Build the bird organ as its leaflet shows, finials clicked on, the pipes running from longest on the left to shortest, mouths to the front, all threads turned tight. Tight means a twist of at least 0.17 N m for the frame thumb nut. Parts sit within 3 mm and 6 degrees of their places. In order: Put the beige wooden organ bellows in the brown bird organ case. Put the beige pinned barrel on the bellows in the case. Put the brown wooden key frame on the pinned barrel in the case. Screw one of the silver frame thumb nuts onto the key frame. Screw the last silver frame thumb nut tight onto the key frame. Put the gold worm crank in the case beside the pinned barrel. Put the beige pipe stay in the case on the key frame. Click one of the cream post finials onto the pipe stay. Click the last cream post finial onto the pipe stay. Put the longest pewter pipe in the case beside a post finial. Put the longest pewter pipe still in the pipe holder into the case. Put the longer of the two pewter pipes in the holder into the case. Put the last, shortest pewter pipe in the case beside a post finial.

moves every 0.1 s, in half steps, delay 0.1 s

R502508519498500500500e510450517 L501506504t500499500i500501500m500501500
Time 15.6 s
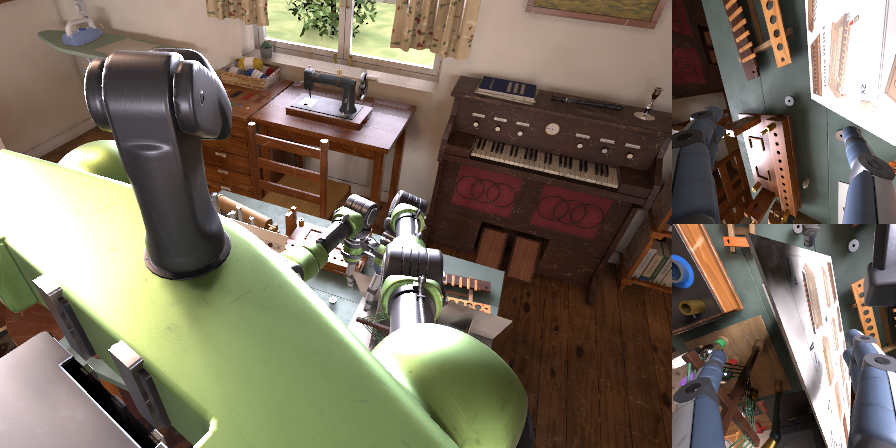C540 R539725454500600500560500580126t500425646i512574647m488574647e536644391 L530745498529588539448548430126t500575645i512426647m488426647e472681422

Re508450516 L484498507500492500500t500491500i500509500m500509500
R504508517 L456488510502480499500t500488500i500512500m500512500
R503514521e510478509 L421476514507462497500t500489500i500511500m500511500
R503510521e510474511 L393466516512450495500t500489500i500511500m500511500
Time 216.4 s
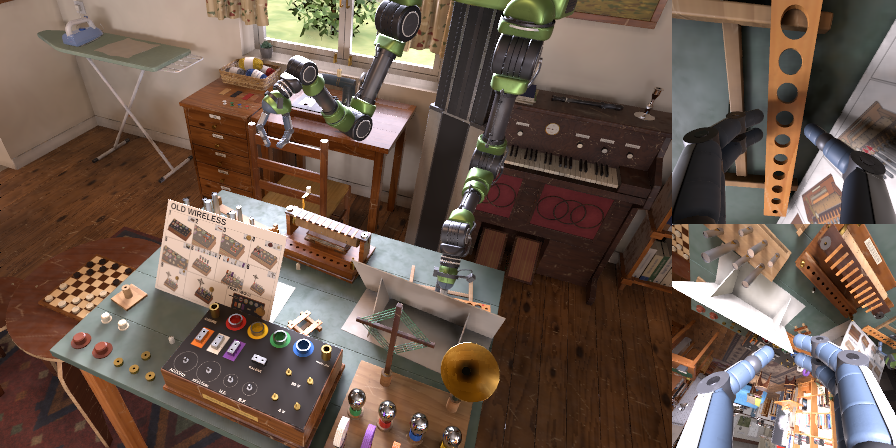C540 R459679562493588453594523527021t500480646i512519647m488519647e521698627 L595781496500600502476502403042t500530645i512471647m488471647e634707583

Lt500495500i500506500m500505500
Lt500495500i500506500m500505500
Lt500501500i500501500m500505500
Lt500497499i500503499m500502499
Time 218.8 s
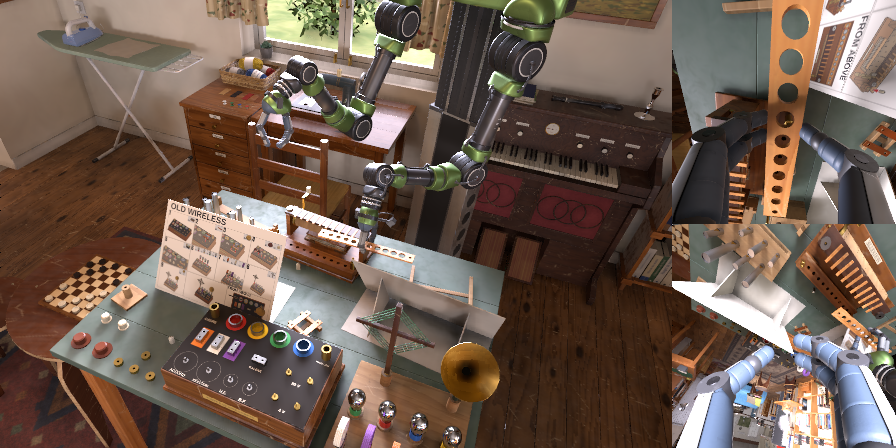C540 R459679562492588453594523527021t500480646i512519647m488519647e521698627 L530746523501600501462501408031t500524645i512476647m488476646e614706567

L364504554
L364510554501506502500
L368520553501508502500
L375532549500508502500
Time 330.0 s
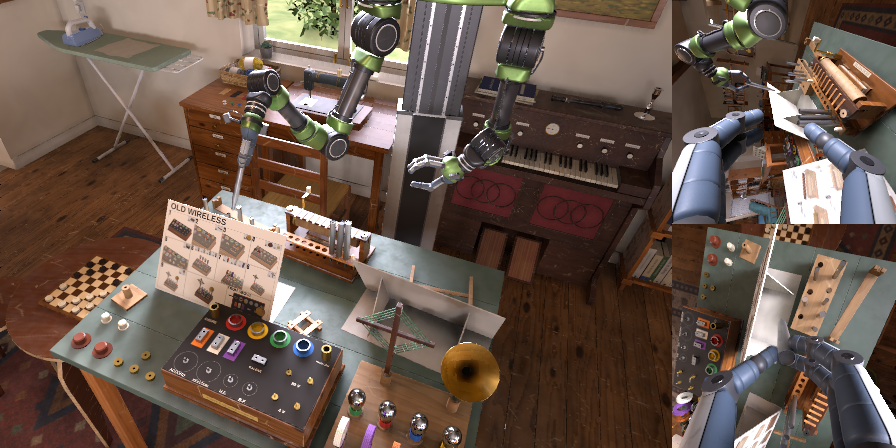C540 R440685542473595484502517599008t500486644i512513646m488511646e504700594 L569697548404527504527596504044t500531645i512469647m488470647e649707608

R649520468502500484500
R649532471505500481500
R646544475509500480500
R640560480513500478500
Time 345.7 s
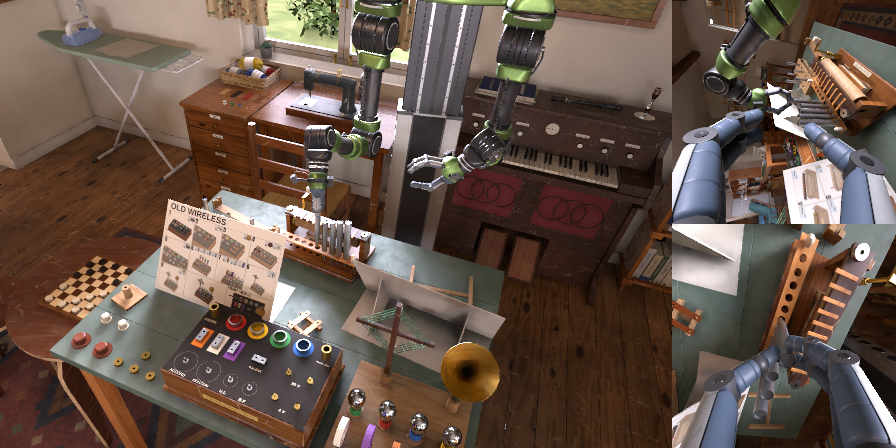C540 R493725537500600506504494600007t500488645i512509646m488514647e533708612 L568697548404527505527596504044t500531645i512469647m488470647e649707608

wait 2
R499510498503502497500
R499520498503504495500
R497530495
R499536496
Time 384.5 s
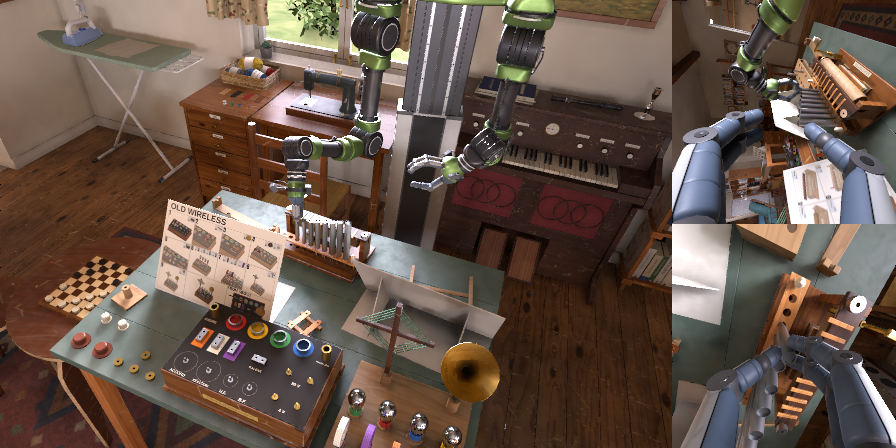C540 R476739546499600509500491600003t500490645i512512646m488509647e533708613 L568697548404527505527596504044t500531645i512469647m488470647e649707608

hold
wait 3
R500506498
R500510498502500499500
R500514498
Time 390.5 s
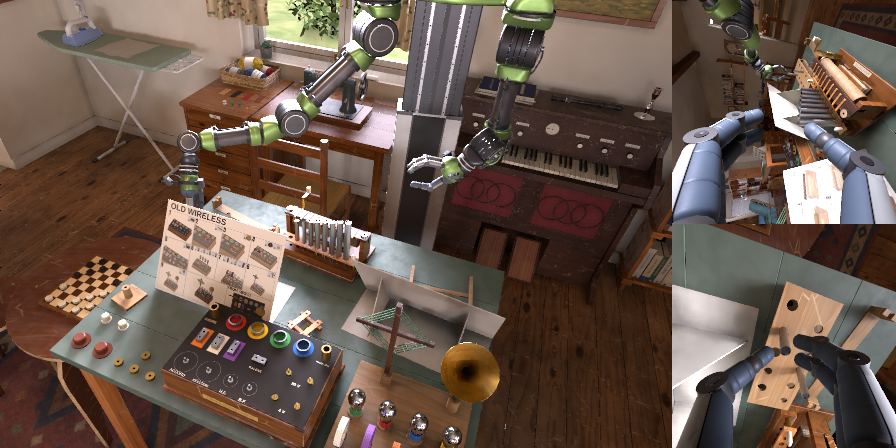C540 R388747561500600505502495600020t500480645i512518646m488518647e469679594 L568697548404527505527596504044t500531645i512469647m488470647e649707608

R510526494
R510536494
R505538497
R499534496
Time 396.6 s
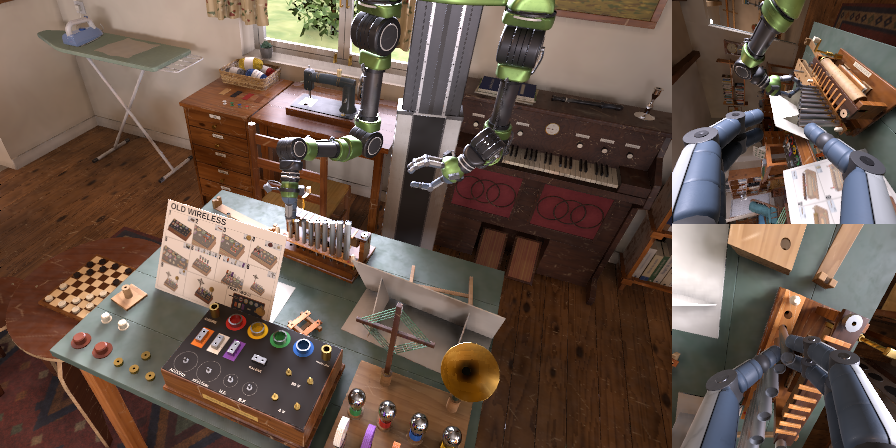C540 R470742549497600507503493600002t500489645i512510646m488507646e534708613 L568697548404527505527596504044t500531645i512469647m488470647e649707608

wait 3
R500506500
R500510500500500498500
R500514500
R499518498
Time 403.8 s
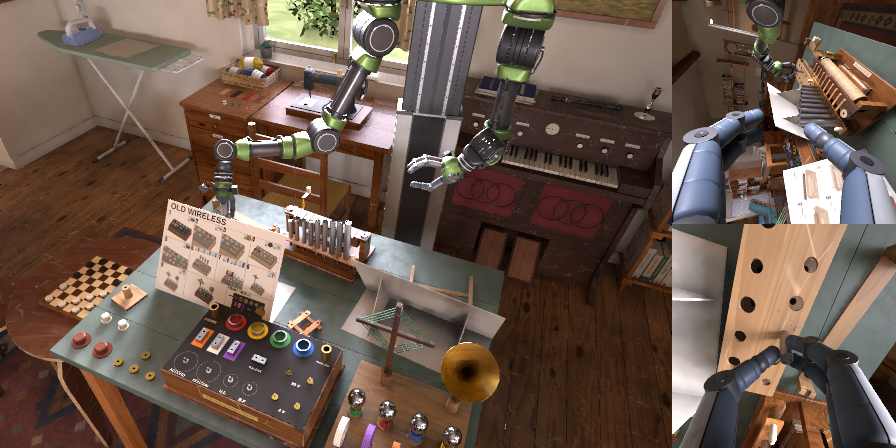C540 R413757567500600504502496600004t500488646i512509647m488509647e495699602 L568697548404527505527596504044t500531645i512469647m488470647e649707608

Rt500503498i500497498m500497498
Rt500507496i500494497m500495497
R499498498t500510496i500493497m500493497
R499478496t500508496
R499452496t500508497i500493497
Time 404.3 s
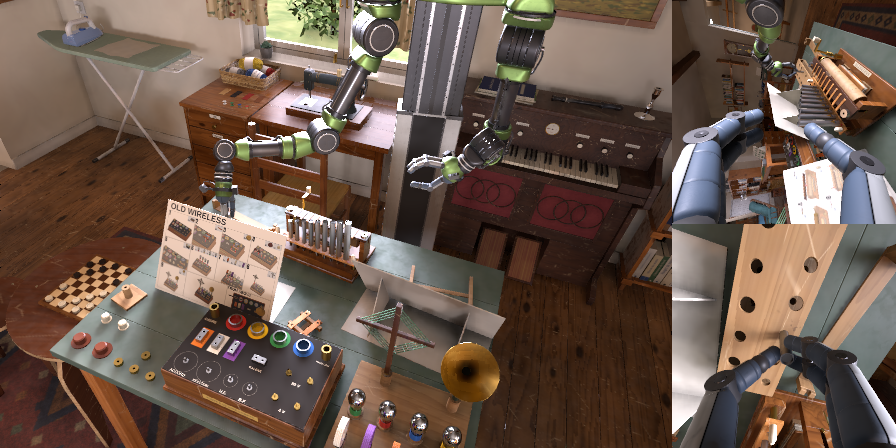C540 R413757567500600504502496600002t500489644i512508646m488508646e495699602 L568697548404527505527596504044t500531645i512469647m488470647e649707608

R499434496
R500422498
R509408496
R523394491
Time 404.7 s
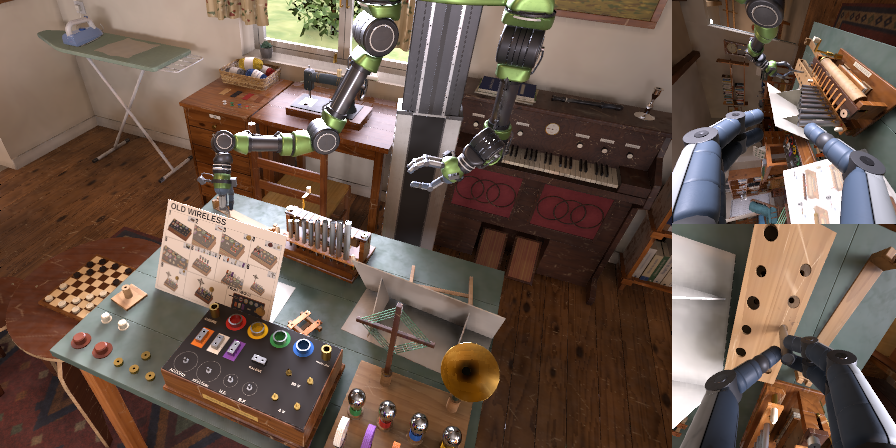C540 R413747566500600504502496600001t500489644i512508646m488508646e495698601 L568697548404527505527596504044t500531645i512469647m488470647e649707608

R549388483502502499500
R578392475
R608410468
R628432462
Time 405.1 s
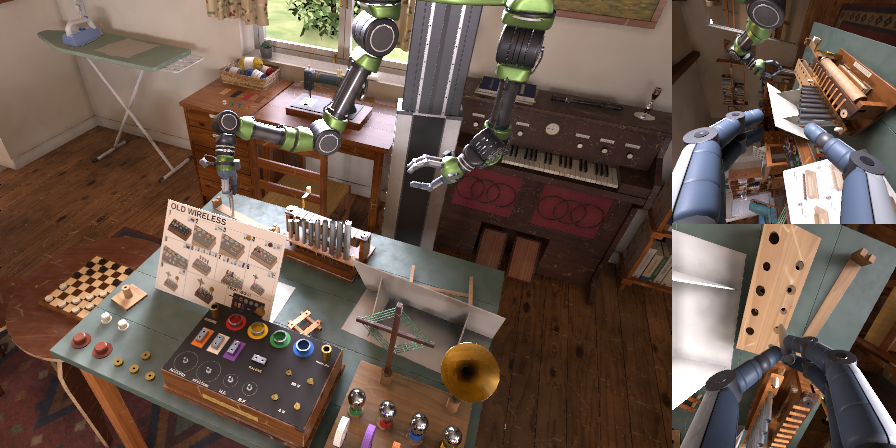C540 R422726564500600505503495600001t500490644i512508646m488508646e500700601 L568697548404527505527596504044t500531645i512469647m488470647e649707608

R642462457502500499500
R646490456
R644524458502500499500
R632554461502502499500
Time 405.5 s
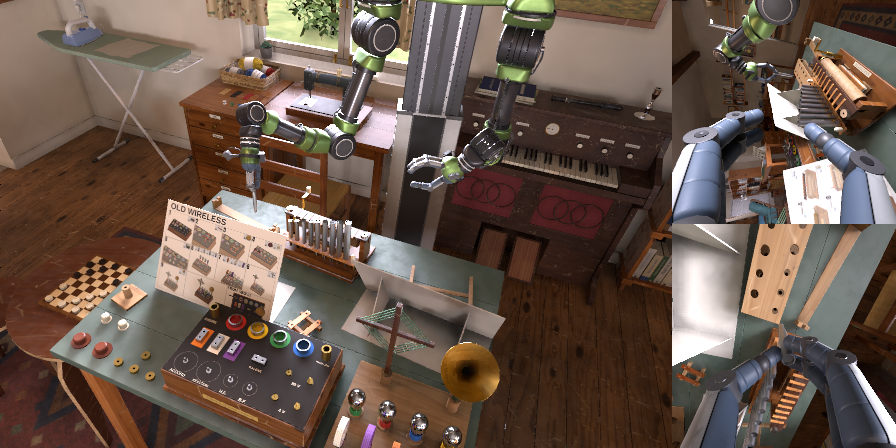C540 R443719558499600506503494600001t500490644i512508646m488508646e511704601 L568697548404527505527596504044t500531645i512469647m488470647e649707608

R602578469
R567592479
R534582487
R514564493
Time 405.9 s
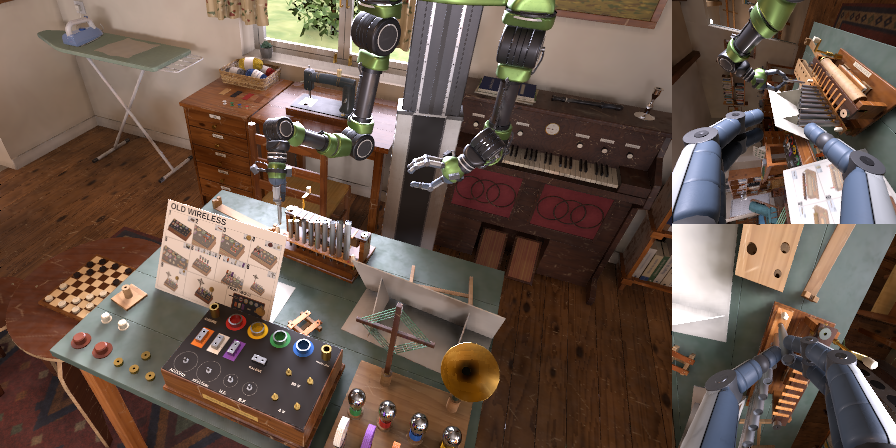C540 R462730553499600507504493600001t500490644i512508646m488508646e526707608 L569697548404527505527596504044t500531645i512469647m488470647e649707608

R503538497
hold
hold
hold
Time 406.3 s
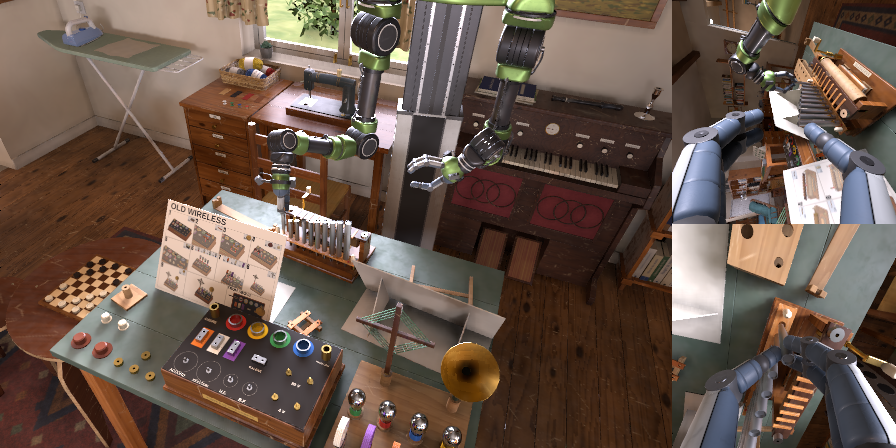C540 R464738553500600507504493600001t500490644i512508646m488508646e530708610 L568697548404527505527596504044t500531645i512469647m488470647e649707608

hold
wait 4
R499506496502494500500
R499508496502488499500
R499512496504484499500
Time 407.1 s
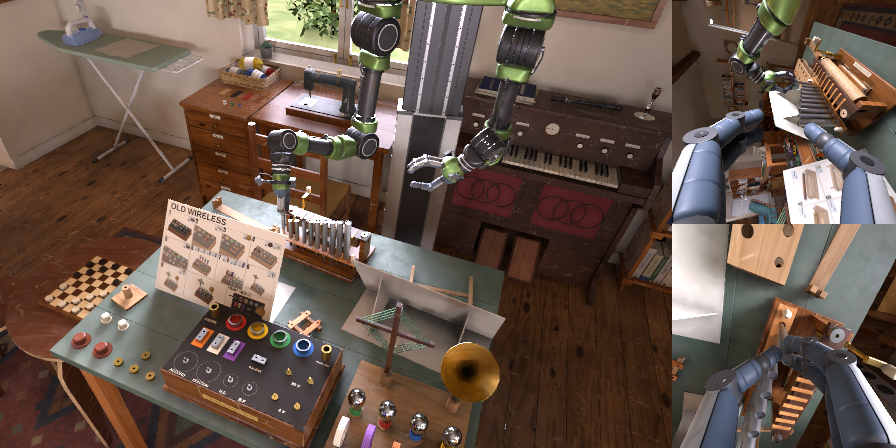C540 R464738553500600507502493600001t500490644i512508646m488508646e530708610 L568697548404527505527596504044t500531645i512469647m488470647e649707608

R499516496504484499500
R499526496
R499534498
R499536498
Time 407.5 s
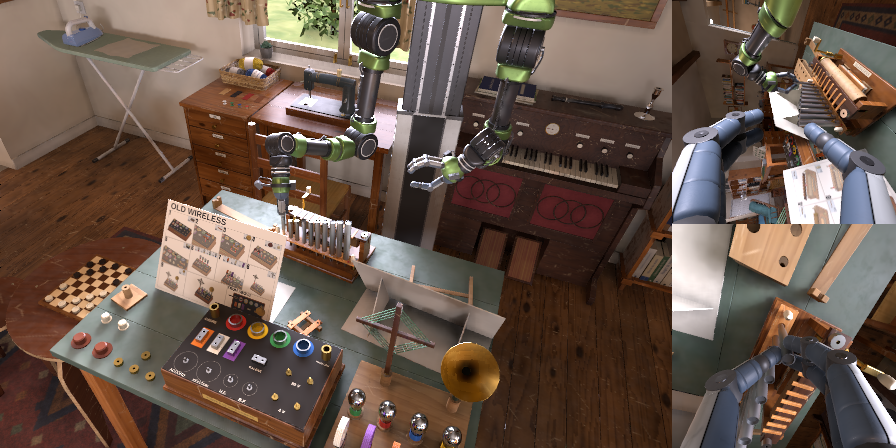C540 R464740552499600509494491599001t500490644i512508646m488508646e529708609 L568697548404527505527596504044t500531645i512469647m488470647e649707608

R500532498
hold
R500512498
hold
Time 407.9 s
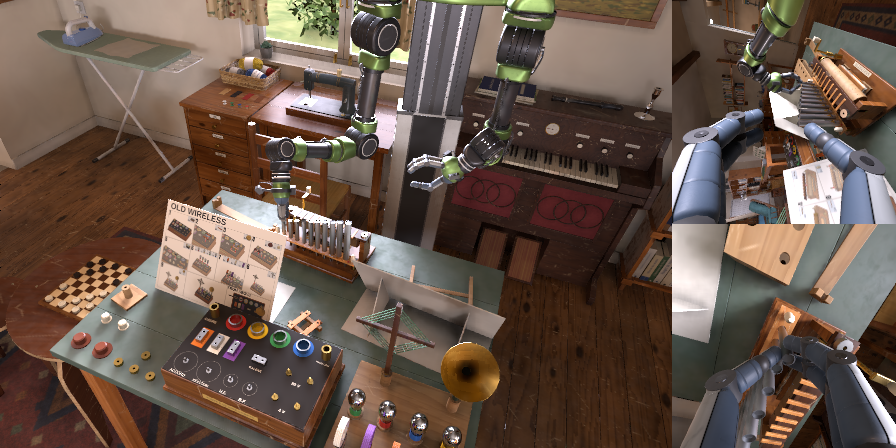C540 R464745552500600509494491599001t500490644i512508646m488508646e529708610 L568697548404527505527596504044t500531645i512469647m488470647e649707608

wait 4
R499506498500502498500
R499508496501504496500
R499514496
R499518496
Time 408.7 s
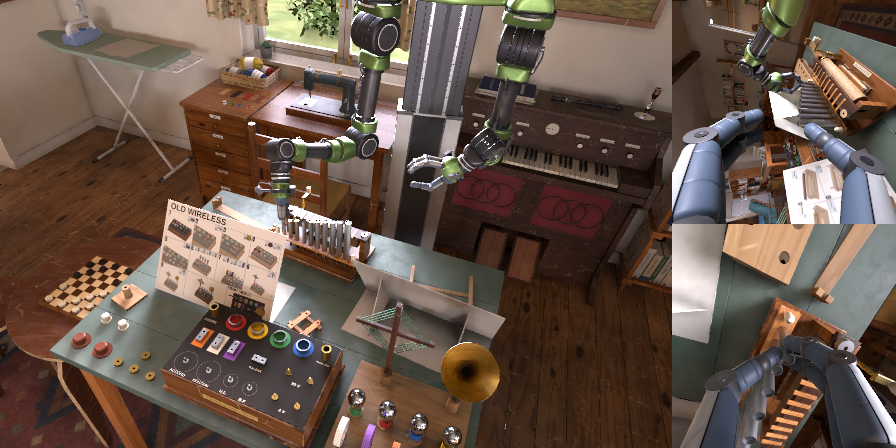C540 R464745553500600509495491599001t500490644i512508646m488508646e529708610 L568697548404527505527596504044t500531645i512469647m488470647e649707608

R499522498
R500520498
R500520498
R500518498
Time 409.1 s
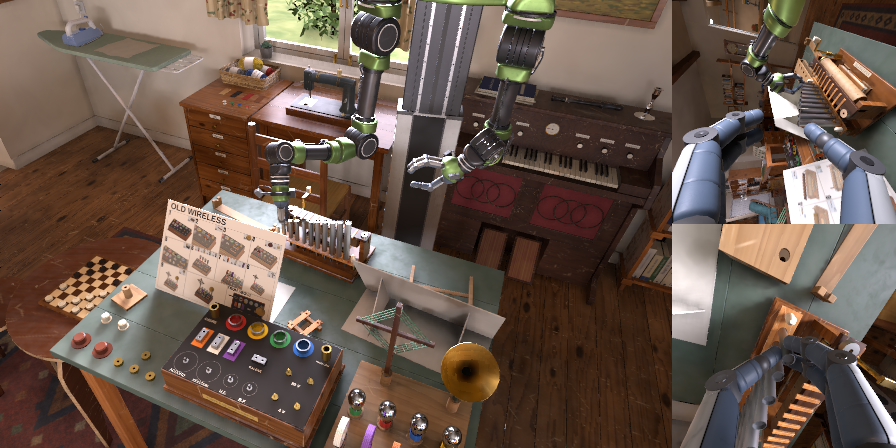C540 R464748552501600509495491599001t500490644i512508646m488508646e529708610 L568697548404527505527596504044t500531645i512469647m488470647e649707608

R499518498
R499518498
R499516498
R500514498
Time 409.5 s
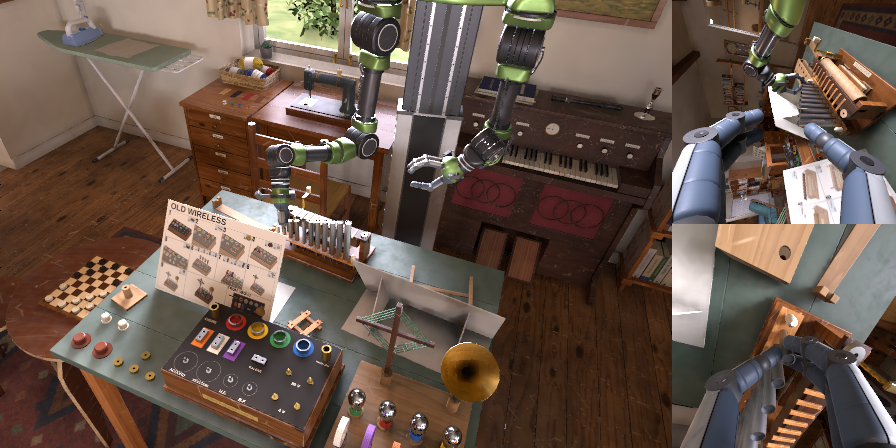C540 R464750552501600509495491599001t500490644i512508646m488508646e530708610 L568697548404527505527596504044t500531645i512469647m488470647e649707608

hold
hold
hold
Rt500506498i500495498m500495498
Rt500501499i500500499m500500499
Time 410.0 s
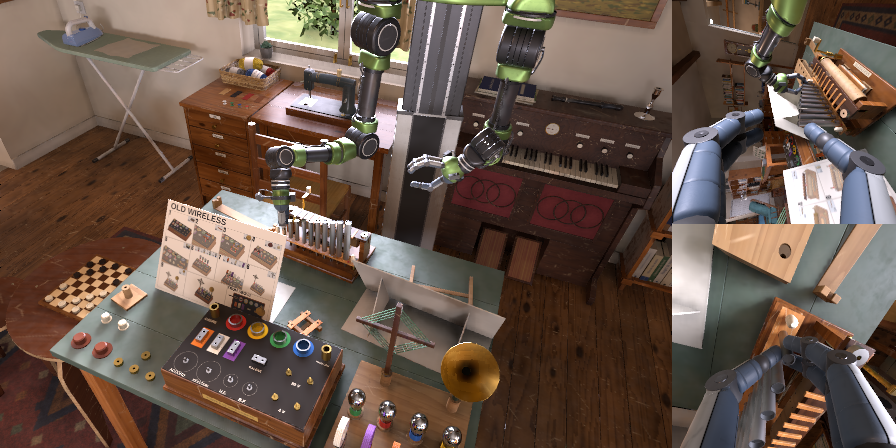C540 R464752553501600509495491599001t500490644i512508646m488509646e530708610 L568697548404527505527596504044t500531645i512469647m488470647e649707608

Rt500496501i500506500m500505500
Rt500494501i500507500m500507500
Rt500494501i500507501m500506501
hold
R499492496t500499500i500501500
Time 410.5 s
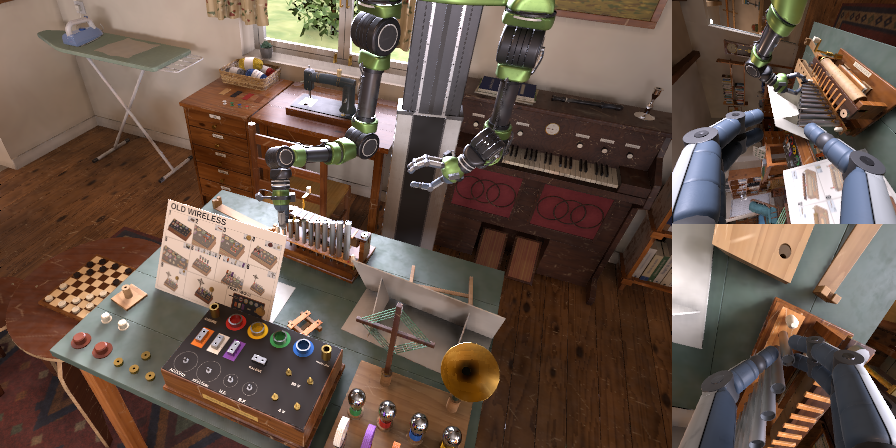C540 R464752553501600509495491599013t500484645i512514646m488514646e530708610 L568697548404527505527596504044t500531645i512469647m488470647e649707608

R499470496
R503440495500494508500
R514416491503482523500
R537406482505472538500
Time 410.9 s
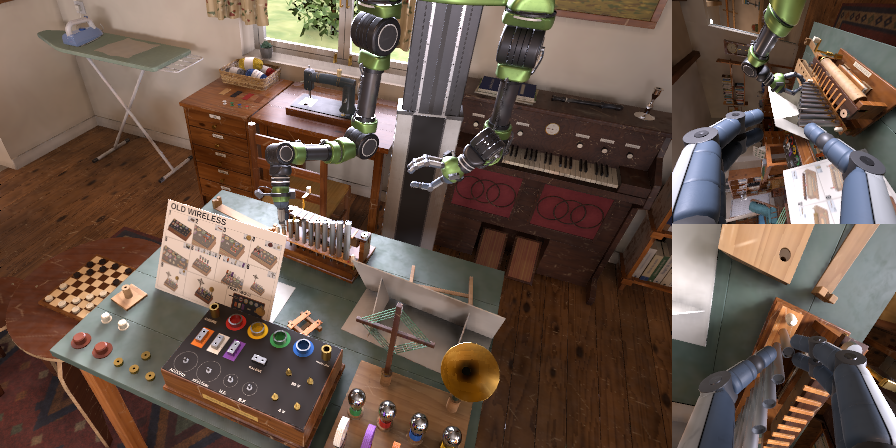C540 R464747552500600509495491599015t500483645i512515646m488516647e530708610 L568697548404527505527596504044t500531645i512469647m488470647e649707608

R569406469505464547500
R599422464505462550500
R623444465501462549500
R635468478499464547500
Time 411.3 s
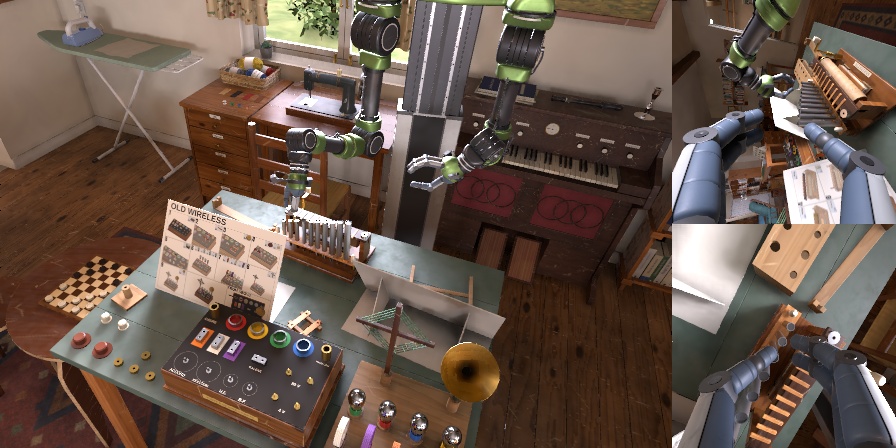C540 R475729548469595509477484596015t500483645i512515646m488516647e538708619 L568697548404527505527596504044t500531645i512469647m488470647e649707608

R637486495496464544500
R628498514492466543500
R614506531490464543500
R594514545487464544500
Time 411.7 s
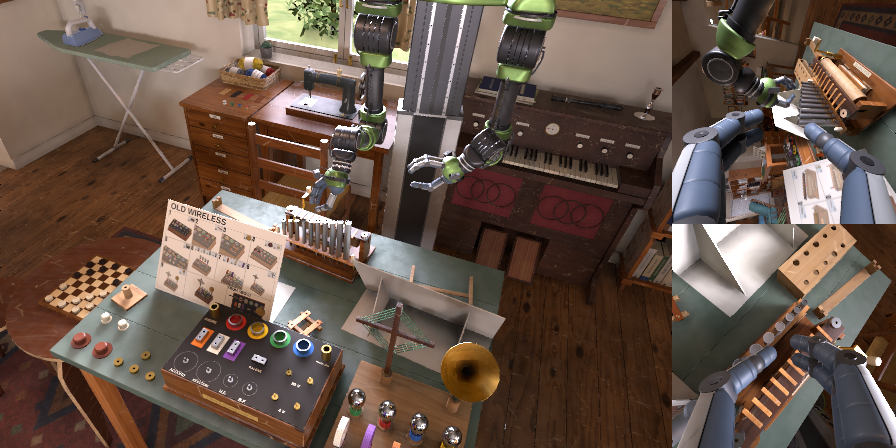C540 R498726547444583497463478590015t500483645i512515646m488516647e539703642 L569697548404527505527596504044t500531645i512469647m488470647e649707608

R573524554485462546500
R550532549484466539500
R527536533484472531500
R509532514489480520500
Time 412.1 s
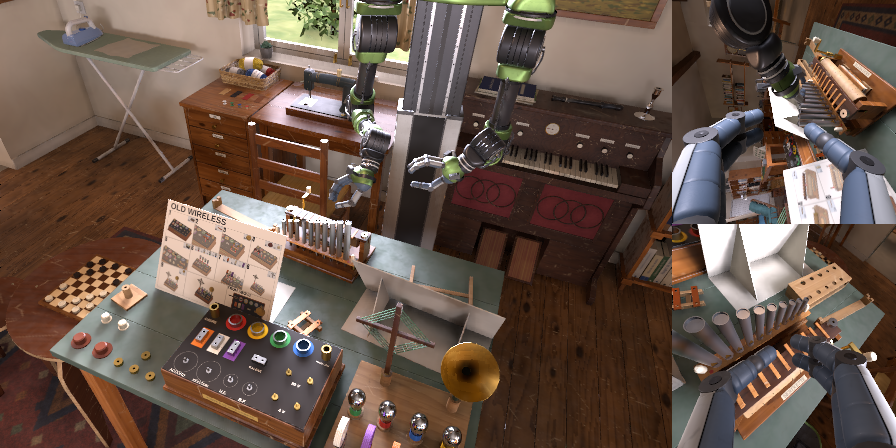C540 R510728555428567480452474584015t500483645i512515646m488516647e527695660 L569697548404527505527596504044t500531645i512469647m488470647e649707608

R501522504
hold
hold
hold
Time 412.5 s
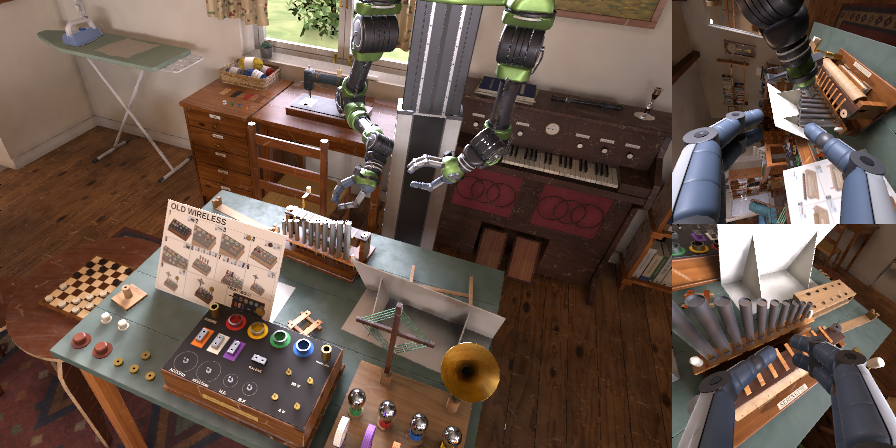C540 R511731557425559470447474581015t500483645i512515646m488516647e520691665 L568697548404527505527596504044t500531645i512469647m488470647e649707608

hold
hold
hold
hold
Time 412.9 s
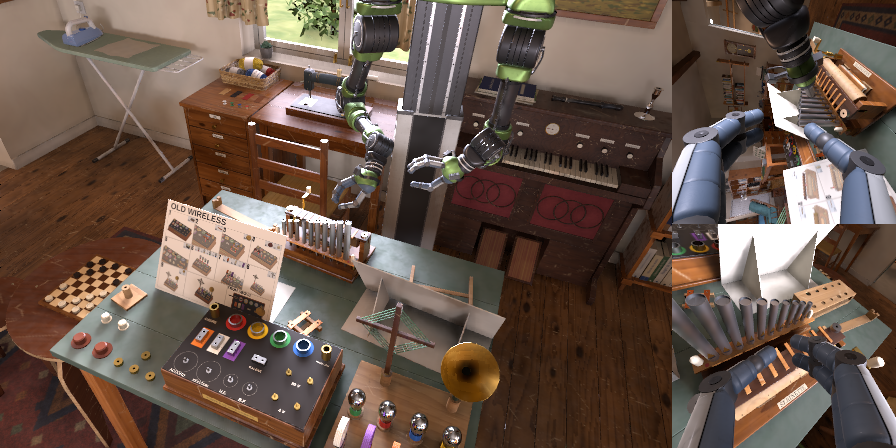C540 R511731557425559470447474581015t500483645i512515646m488516647e520691665 L568697548404527505527596504044t500531645i512469647m488470647e649707608

hold
hold
hold
hold
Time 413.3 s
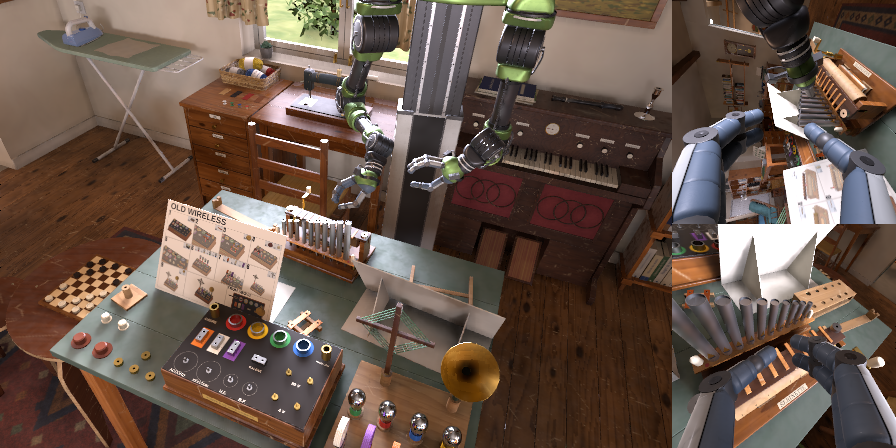C540 R511731557425559470447474581015t500483645i512515646m488516647e520691665 L568697548404527505527596504044t500531645i512469647m488470647e649707608

done
